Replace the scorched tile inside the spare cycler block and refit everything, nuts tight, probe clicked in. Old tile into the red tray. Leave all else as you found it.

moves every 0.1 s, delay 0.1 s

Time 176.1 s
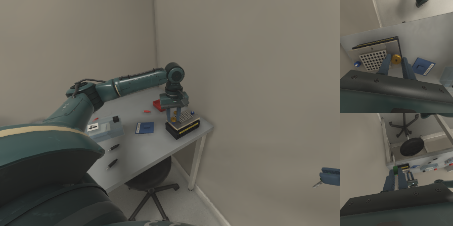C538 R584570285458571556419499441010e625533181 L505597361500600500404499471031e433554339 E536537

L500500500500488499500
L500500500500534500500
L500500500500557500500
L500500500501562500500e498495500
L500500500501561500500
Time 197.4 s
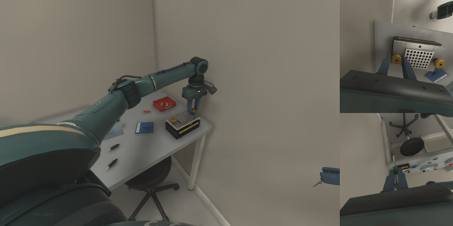C538 R584570285458571556419499441010e624533181 L529596378500600500419500442031e464552342 E536537

L500500500500533500500
L500500500500557500500e499493501
L500500500500561500500
L499500500500562500494
L499500500500562500500
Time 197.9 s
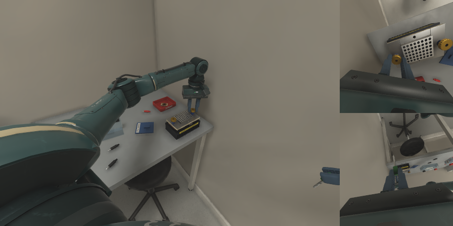C538 R584570285458571556419499441010e625533181 L529597378499600500400499505025e464551342 E536537

L499500500500562500500
L499500500500553500510
L499500500500512500507e498497500
L500500500500467500500
L500499500500444500500
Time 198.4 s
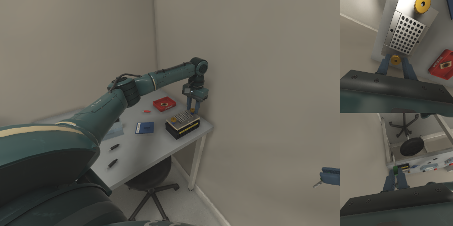C538 R584570285458571556419499441010e625533181 L529597378499600500424500565031e464551342 E536537

L500500500500438500500
L500500500500438500500
L501501500499438500500e500502499
L500500500500439500500
L500499500500447500488
